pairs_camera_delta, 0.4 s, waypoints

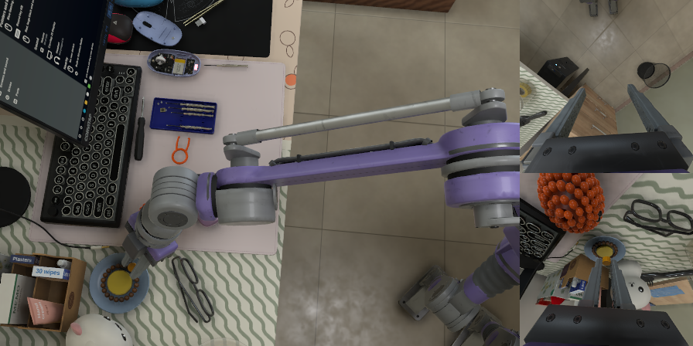R -220 161 962, -42 53 74, 60 77 -21, 15. L 260 515 718, -1 27 96, 73 66 -18, 80. Camera 1054, 1 -27 -96

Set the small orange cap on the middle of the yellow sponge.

R: position x=-34 y=+31 z=+32 rotation rx=+0.0 ry=-0.3 rz=+0.2 grip=-4 | L: position x=+0 y=+0 z=+0
